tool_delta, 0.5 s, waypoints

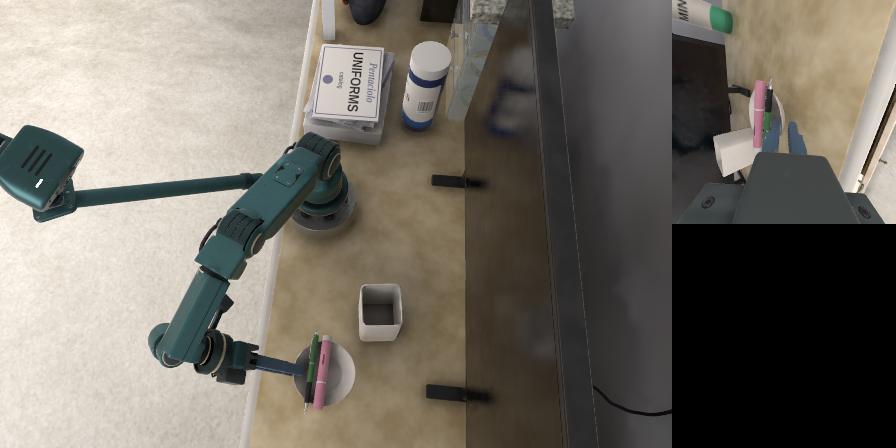R -86 902 132, 75 66 -8, -65 75 7, 11. Camera 967, -1 91 41, 100 1 0

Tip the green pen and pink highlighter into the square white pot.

R507418504500499500489
